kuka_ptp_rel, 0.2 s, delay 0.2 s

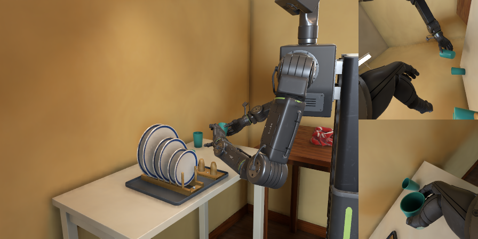R joints -27 61 0 94 121 -8 48, 463 -426 927, 68 71 -18, 52 -64 -57, 49, tips 13 8 105, 18 71 105, 3 70 105, -11 66 102, -23 67 92. L joints 9 21 -53 101 -14 11 -12, 434 -91 972, 81 -51 -29, 23 74 -64, 70, tips 13 2 104, 18 -81 105, 3 -81 106, -11 -81 102, -23 -80 90. Torso joints 830. Base. Camera 13 1254 1386, 38 -90 -23, -92 -38 -3

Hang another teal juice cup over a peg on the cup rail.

R: PTP_REL {A1 -0.15, A2 -6.00, A3 -2.35, A4 4.23, A5 4.68, A6 -2.48, A7 2.34}
R: GRIP(34.7)
L: PTP_REL {A1 -0.67, A2 -0.27, A3 -0.16, A4 -0.42, A5 2.30, A6 2.61, A7 -1.84}
